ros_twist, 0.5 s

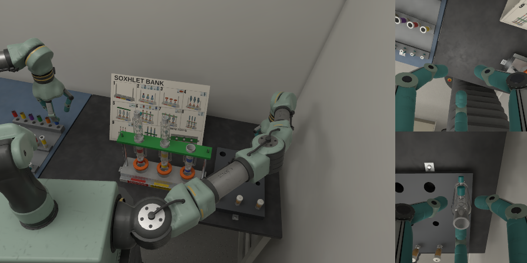R 502 -639 139, 0 0 -100, -65 -76 0, 46, tips 0 -31 146, 27 15 146, -27 15 146. L 497 158 269, 0 0 -100, 64 -77 0, 44, tips 0 30 147, 26 -15 147, -26 -15 147. Base. Camera -226 -254 1008, 67 -9 -74, -2 -99 10

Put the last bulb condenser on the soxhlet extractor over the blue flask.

right_twist: {linear: {x: 0.000, y: -0.001, z: -0.020}, angular: {x: 0.00, y: 0.00, z: 0.00}}
right_gripper: {position: 0.044}
right_thumb: {thumb_x: 0.000, thumb_y: 0.002, thumb_z: 0.000}
right_index: {index_x: -0.003, index_y: -0.001, index_z: 0.000}
right_middle: {middle_x: 0.005, middle_y: -0.002, middle_z: 0.000}
left_twist: {linear: {x: 0.000, y: 0.000, z: 0.000}, angular: {x: 0.00, y: 0.00, z: 0.00}}
left_gripper: {position: 0.044}
left_thumb: {thumb_x: 0.000, thumb_y: 0.000, thumb_z: 0.000}
left_index: {index_x: 0.000, index_y: 0.000, index_z: 0.000}
left_middle: {middle_x: 0.000, middle_y: 0.000, middle_z: 0.000}
cmd_vel: {linear: {x: 0.000, y: 0.000}, angular: {z: 0.000}}
